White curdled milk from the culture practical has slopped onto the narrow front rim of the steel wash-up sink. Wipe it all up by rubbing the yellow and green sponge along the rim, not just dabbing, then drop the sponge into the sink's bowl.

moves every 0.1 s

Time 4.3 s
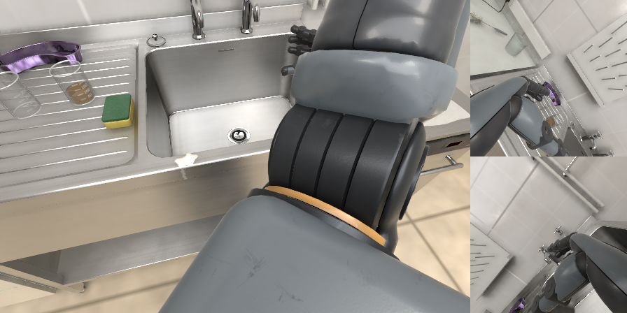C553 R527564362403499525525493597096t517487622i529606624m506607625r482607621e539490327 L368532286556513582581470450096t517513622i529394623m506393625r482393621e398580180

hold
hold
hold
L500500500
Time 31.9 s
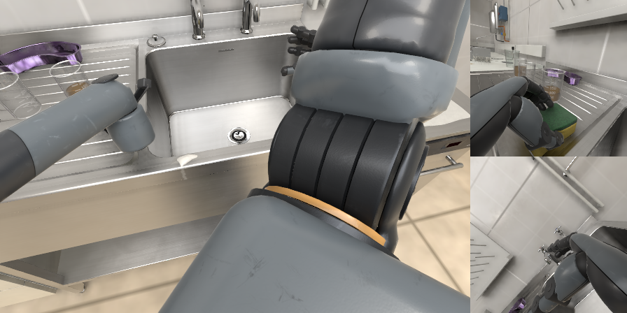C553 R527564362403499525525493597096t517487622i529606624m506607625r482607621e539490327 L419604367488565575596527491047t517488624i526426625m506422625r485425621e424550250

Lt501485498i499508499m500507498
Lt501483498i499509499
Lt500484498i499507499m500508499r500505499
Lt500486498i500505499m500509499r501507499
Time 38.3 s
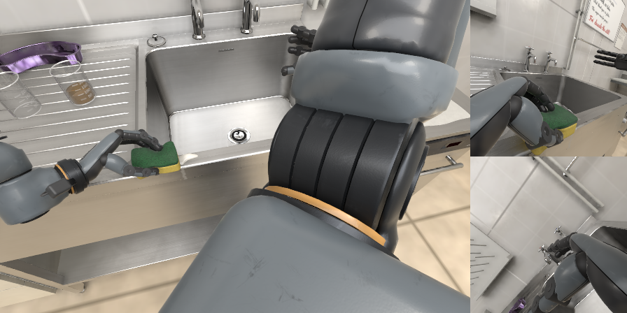C553 R527564362403499525525493597096t517487622i529606624m506607625r482607621e539490327 L454604326580557520502530405037t518485624i525434624m506429625r485430621e401534226

L507502500
L507502500
L506502501
L506502501
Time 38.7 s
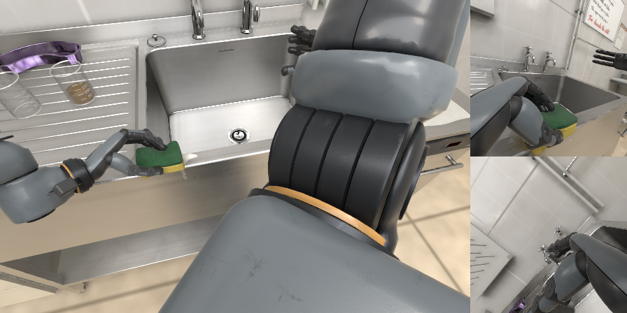C553 R527564362403499525525493597096t517487622i529606624m506607625r482607621e539490327 L456604327580557520502530405037t518485624i525434624m506429625r485430621e402534227

L507502501
L508502501
L508502501
L508502501
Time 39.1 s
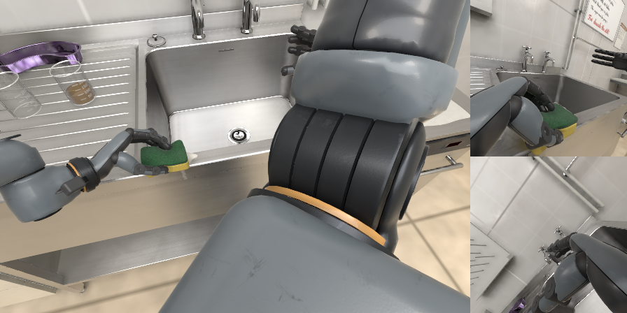C553 R527564362403499525525493597096t517487622i529606624m506607625r482607621e539490327 L458604327580557520502530405037t518485624i525434624m506429625r485430621e402535228

L508502501
L509502501
L509502501
L509502501
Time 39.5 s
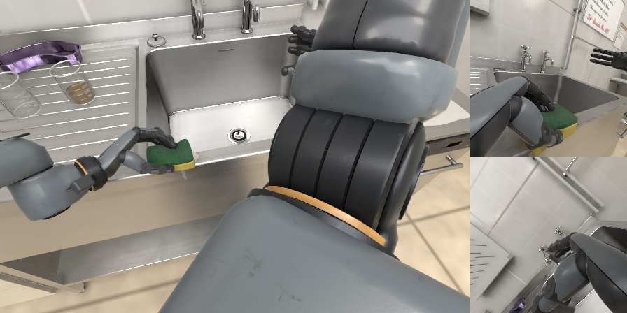C553 R527564362403499525525493597096t517487622i529606624m506607625r482607621e539490327 L462604328580557520502530405037t518485624i525434624m506429625r485430621e403535229

L509502501
L509502501
L509502501
L509502501
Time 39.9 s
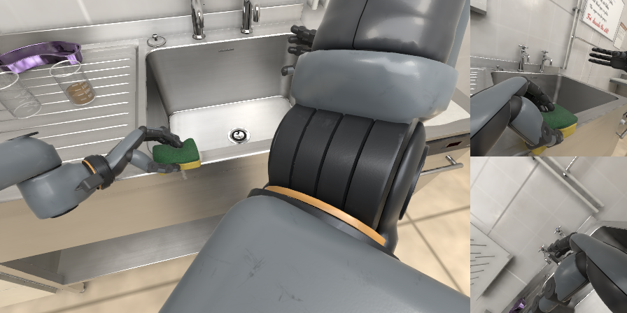C553 R527564362403499525525493597096t517487622i529606624m506607625r482607621e539490327 L464604329580557520502530405037t518485624i525434624m506429625r485430621e403536230

L509502501
L509502501
L509502501
L509502501
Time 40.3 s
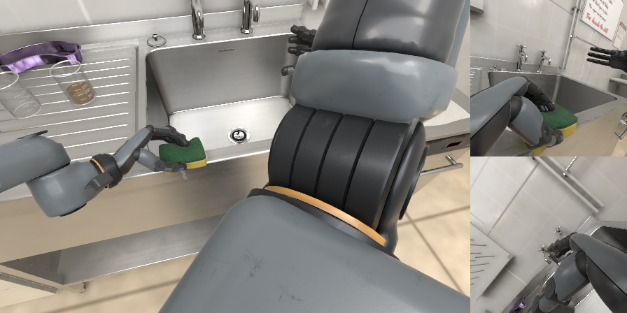C553 R527564362403499525525493597096t517487622i529606624m506607625r482607621e539490327 L468604330580557520502530405037t518485624i525434624m506429625r485430621e404536231

L509502501
L510501501
L512501501
L512502502
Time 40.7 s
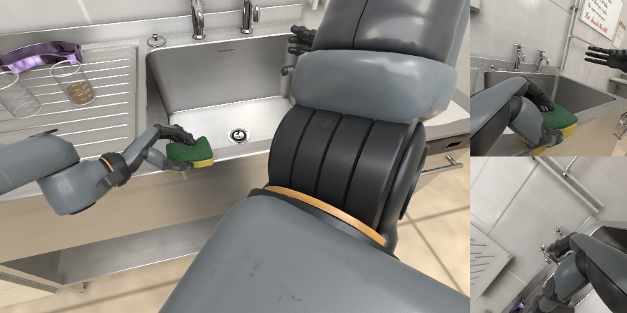C553 R527564362403499525525493597096t517487622i529606624m506607625r482607621e539490327 L471604330580557520502530405037t518485624i525434624m506429625r485430621e405537232

L512502502
L512502502
L513502502
L513502502
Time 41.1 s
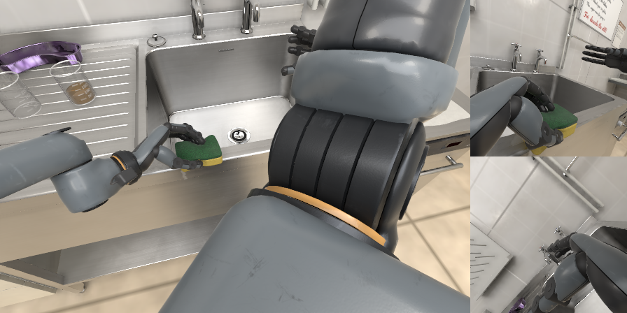C553 R527564362403499525525493597096t517487622i529606624m506607625r482607621e539490327 L477604332580557520502530405037t518485624i525434624m506429625r485430621e406539234

L512502502
L511502502
L509502501
L502502500
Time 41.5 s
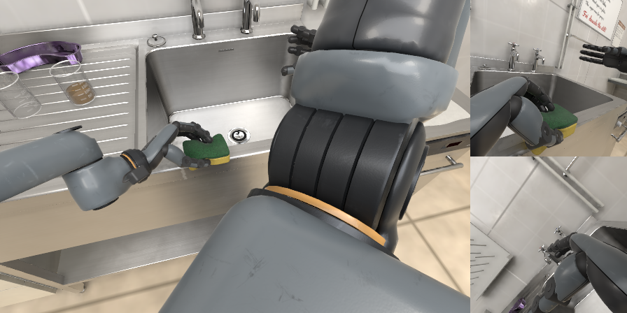C553 R527564362403499525525493597096t517487622i529606624m506607625r482607621e539490327 L480604332580557520502530405037t518485624i525434624m506428625r485430621e407540235

L494502498
L487502497
L483502496
L482502495
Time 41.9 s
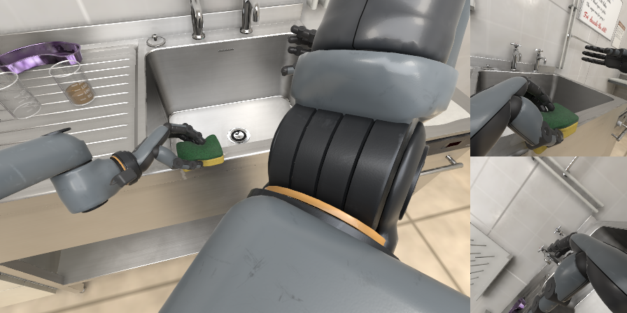C553 R527564362403499525525493597096t517487622i529606624m506607625r482607621e538490327 L476604331580557520502530405037t518485624i525434624m506428625r485430622e406539234

L482502495
L484502496
L488502498
L496502499
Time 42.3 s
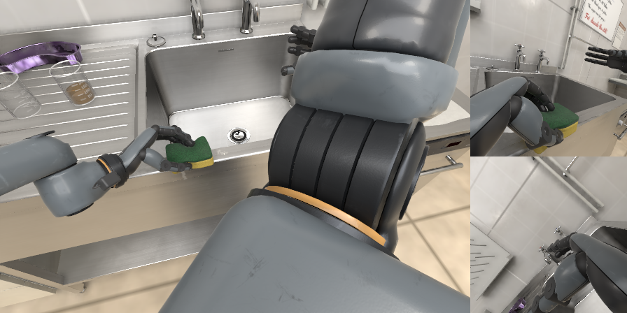C553 R527564362403499525525493597096t517487622i529606624m506607625r482607621e539490327 L470604330580557520502530405037t518485624i525434624m506428625r485430622e404537231

L503502501
L509502502
L513501503
L516502503
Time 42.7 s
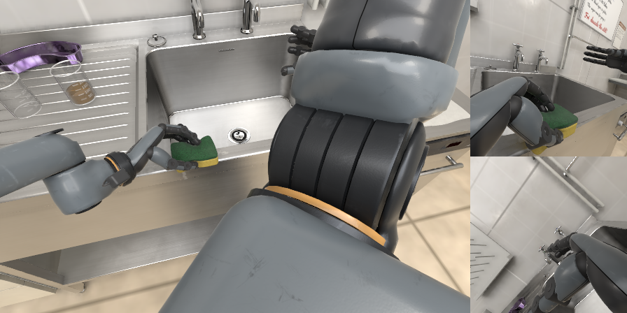C553 R527564362403499525525493597096t517487622i529606624m506607625r482607621e539490327 L474604331580557520502530405037t518485624i525434624m506428625r485430622e406538233

L517502503
L517502503
L516502503
L516502502
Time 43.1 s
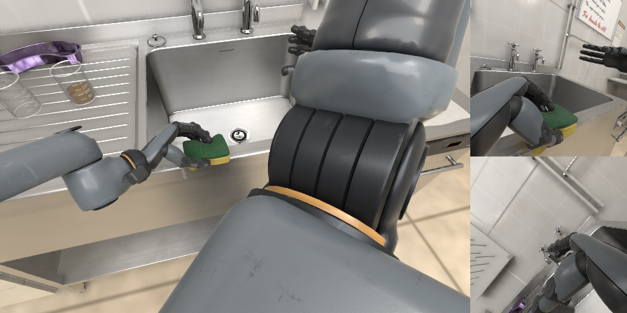C553 R527564362403499525525493597096t517487622i529606624m506607625r482607621e539490327 L481604332580557520502530405037t518485624i525434624m506428625r485430622e407540235

L516502502
L516501503
L516501503
L516502503
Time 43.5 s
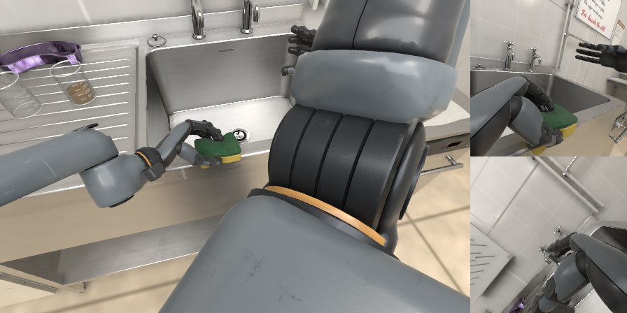C553 R527564362403499525525493597096t517487622i529606624m506607625r482607621e539490327 L487604334580557520502530405037t518485624i525434624m506428625r485430622e409542238

L516502503
L514502502
L510502501
L506502500
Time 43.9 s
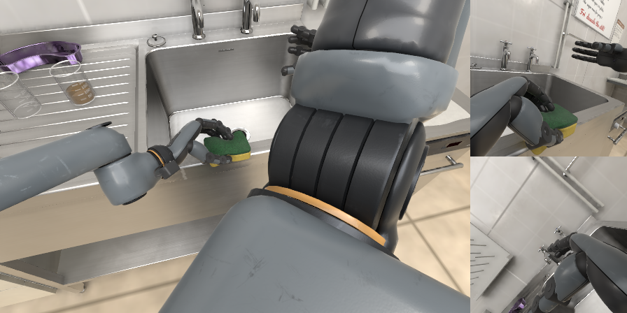C553 R527564362403499525525493597096t517487622i529606624m506607625r482607621e539490327 L492604335580557520502530405037t518485624i525434624m506428625r485430622e411544240

L503502500
hold
hold
L497502499
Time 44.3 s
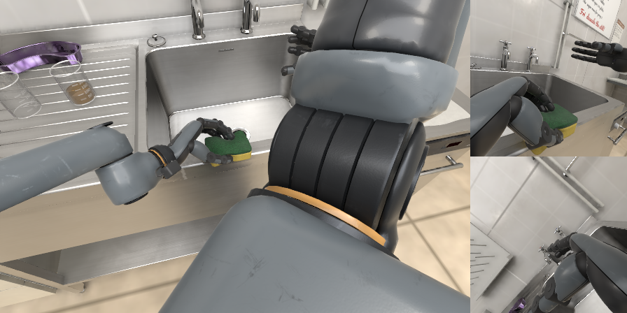C553 R527564362403499525525493597096t517487622i529606624m506607625r482607621e539490327 L492604335580557520502530405037t518485624i525434624m506428625r485430622e411544240

L492502499
L487502500
L483502500
L481502499
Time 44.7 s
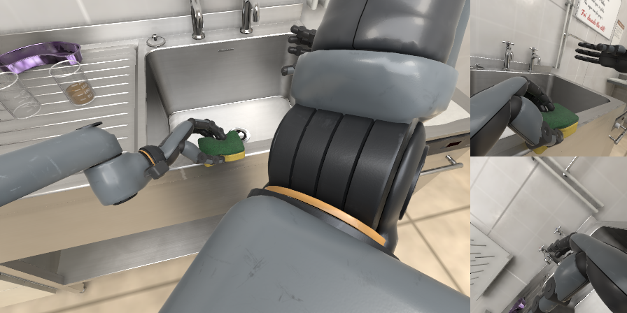C553 R527564362403499525525493597096t517487622i529606624m506607625r482607621e538490327 L488604335580557520502530405037t518485624i525434624m506428625r485430622e410542239

L480502499
L480502500
R500500500 L481502499
L480502498
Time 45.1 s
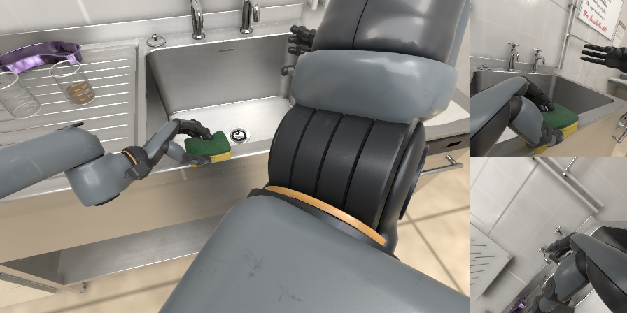C553 R527564362403499525525493597096t517487622i529606624m506607625r482607621e538490327 L479604334580557520502530405037t518485624i525434624m506428625r485430622e408540237

L480502498
L479501497
L478501496
L478502496
